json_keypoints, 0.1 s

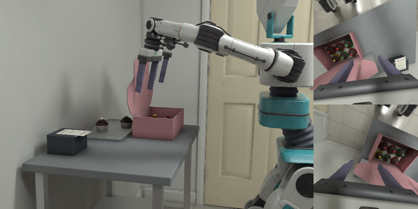R 615 -193 235, 20 5 -98, -21 98 1, 96. L 605 157 231, 19 -4 -98, 20 98 0, 96. Base. Camera 191 1599 418, 24 -96 -17, -97 -24 1
{"right": {"points": [591.2, -199.3, 352.9, 627.3, -250.3, 235.1, 602.8, -136.6, 235.8]}, "left": {"points": [582.4, 162.2, 349.3, 616.4, 214.4, 231.4, 592.9, 100.5, 231.5]}, "base": [0.0, 0.0, 0.000]}

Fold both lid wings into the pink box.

{"right": {"points": [591.1, -198.5, 352.5, 628.0, -250.0, 235.2, 603.2, -136.3, 235.2]}, "left": {"points": [591.9, 160.6, 351.8, 628.9, 212.1, 234.5, 603.7, 98.5, 234.3]}, "base": [0.2, 0.0, 0.000]}
